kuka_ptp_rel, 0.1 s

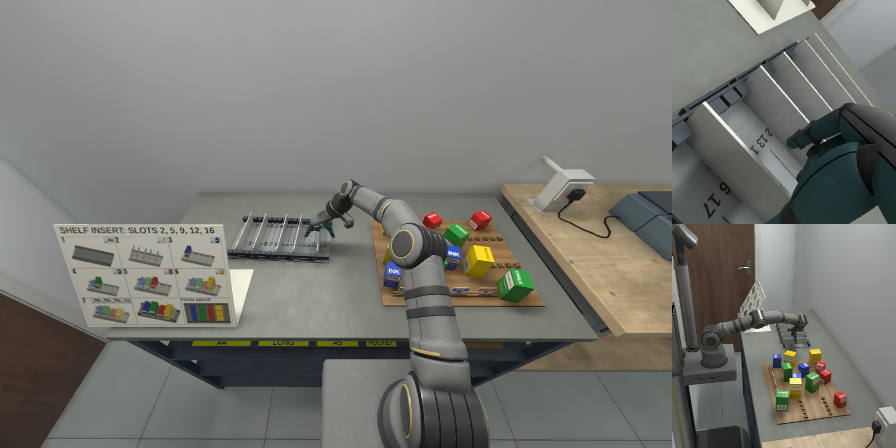R joints 5 65 35 54 8 59 -84, 576 218 50, 0 3 -100, 0 100 3, 60, tips 12 -10 103, 13 88 104, 5 37 64. Torso joints 558. Base. Head 0 46. Camera 21 159 682, 70 0 -72, 0 -100 0

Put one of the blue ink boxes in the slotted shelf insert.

PTP_REL {A1 0.05, A2 -0.33, A3 0.03, A4 -0.06, A5 0.03, A6 0.34, A7 0.17}
GRIP(54.9)
SET_thumb({thumb_x 0.0, thumb_y 6.7, thumb_z 0.6})
SET_index({index_x -1.3, index_y -3.4, index_z 1.6})
